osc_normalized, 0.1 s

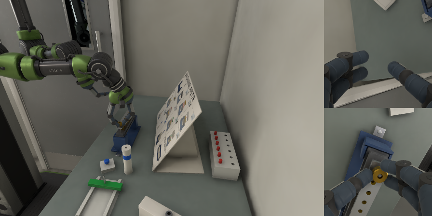R 638 -63 134, -11 -6 -99, -88 -45 12, 10, tips 0 -15 145, 12 11 146, -12 14 147. L 518 130 188, 58 55 -60, -24 -59 -77, 24, tips 0 21 145, 12 -20 147, -12 -20 147. Base. Camera 885 -650 533, -12 87 -47, 99 14 2

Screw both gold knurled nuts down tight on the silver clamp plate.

[0.000, 0.000, 0.000, 0.000, 0.000, 0.000, 1.00, 0.000, 0.000, 0.000, 0.000, 0.000, 0.000, 0.000, 0.000, 0.000, 0.060, -0.031, -0.006, -0.122, -0.033, 0.223, 0.62, 0.000, 0.000, 0.000, 0.000, 0.000, 0.000, 0.000, 0.000, 0.000, 0.000, 0.000, 0.000]
